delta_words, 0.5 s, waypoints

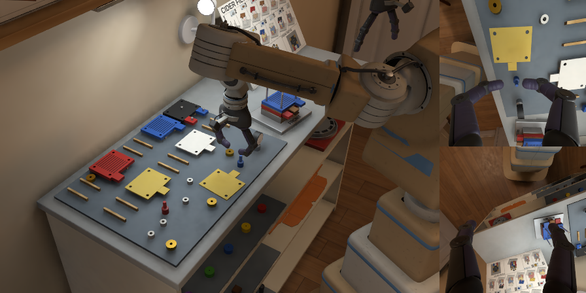R 446 604 1251, 0 100 0, -86 0 -52, 126, tips 0 -74 146, 0 74 147. L 37 781 969, 0 100 0, -77 0 64, 29, tips 0 24 130, 0 -22 130. Base. Camera 871, 0 62 78, 100 0 0

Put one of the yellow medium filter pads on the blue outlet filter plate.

R right 0 L right 2 down 82 away 1 close 1t500500500i500500500 B500500500
